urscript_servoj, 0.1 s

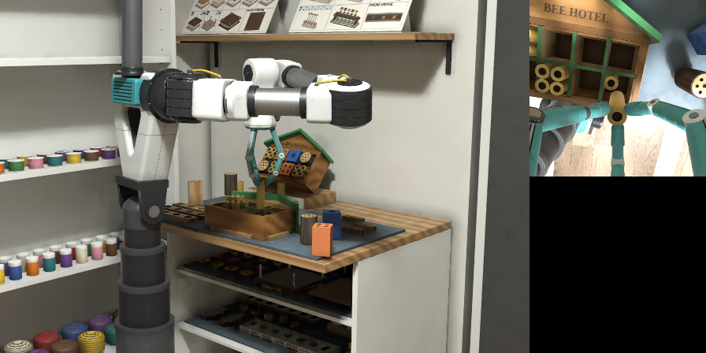R joints 89 57 -76 139 -83 99 3, 281 -159 1004, 1 0 -100, -18 -98 0, 17, tips 0 -16 199, 12 7 199, -12 7 199. Torso joints 356. Base. Camera -899 -1743 1370, 59 79 -18, 80 -60 0
servoj([1.5571, 0.9884, -1.3316, 2.4316, -1.4473, 1.7256, 0.0599])
rq_move(230)
set_thumb([0.000, -0.016, 0.199])
set_index([0.012, 0.007, 0.199])
set_middle([-0.012, 0.007, 0.199])
set_torso([0.356])
set_base([0.000, 0.000, 0.0000])

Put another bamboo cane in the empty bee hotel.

servoj([1.4919, 0.9855, -1.3745, 2.4496, -1.5462, 1.6912, 0.0711])
rq_move(252)
set_thumb([0.000, -0.007, 0.196])
set_index([0.000, 0.000, 0.195])
set_middle([0.000, 0.001, 0.195])
set_base([0.000, 0.000, 0.0001])
